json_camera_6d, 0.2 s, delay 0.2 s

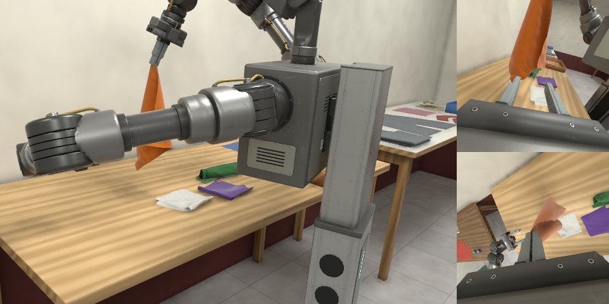R -226 -278 1283, -42 89 18, 70 20 69, 2. L -339 -9 1176, 55 -13 82, 83 21 -52, 50. Base. Camera 1346, 7 -96 -28
{"right": {"position": [-0.226, -0.278, 1.283], "rotation": [-0.574, -0.414, 0.707, 0.700, 0.199, 0.685], "gripper": 0.002}, "left": {"position": [-0.339, -0.009, 1.176], "rotation": [0.108, -0.968, -0.225, 0.825, 0.214, -0.523], "gripper": 0.050}, "base": [0.000, 0.000, 0.000]}

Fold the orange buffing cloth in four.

{"right": {"position": [-0.226, -0.278, 1.283], "rotation": [-0.573, -0.414, 0.707, 0.701, 0.199, 0.685], "gripper": 0.000}, "left": {"position": [-0.339, -0.009, 1.176], "rotation": [0.108, -0.968, -0.225, 0.825, 0.214, -0.523], "gripper": 0.050}, "base": [0.000, 0.000, 0.000]}
